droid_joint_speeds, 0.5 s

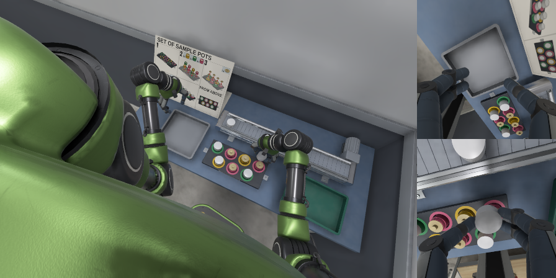R joints -22 6 92 37 -82 111, 472 5 101, 1 0 -100, 0 -100 0, 31, tips 0 -23 144, 12 25 146, -12 25 146. L joints 41 1 115 36 -96 125, 425 431 203, 0 0 -100, 91 -42 0, 53, tips 0 35 145, 12 -34 147, -12 -35 146. Torso joints 824. Base. Camera 83 34 928, 36 23 -91, 55 -84 0

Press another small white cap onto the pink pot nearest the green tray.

[0.02, -0.05, -0.01, 0.01, 0.04, -0.05, 0.87, 0.000, 0.000, 0.000, 0.000, 0.000, 0.000, 0.000, 0.000, 0.000, 0.00, 0.00, 0.00, 0.00, 0.00, 0.00, 0.58, 0.000, 0.000, 0.000, 0.000, 0.000, 0.000, 0.000, 0.000, 0.000, 0.000, 0.000, 0.000, 0.000]
